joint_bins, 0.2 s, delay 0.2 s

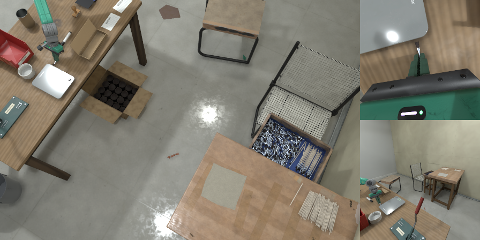R joints 48 75 -109 92 56 -61 -122, 567 -8 219, 33 -1 -94, -3 -100 0, 3. Torso joints 161. Base. Camera 1058 1168 1867, -29 -16 -94, -49 87 0

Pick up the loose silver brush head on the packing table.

126 128 129 123 130 129 125 0 128 128 128 128
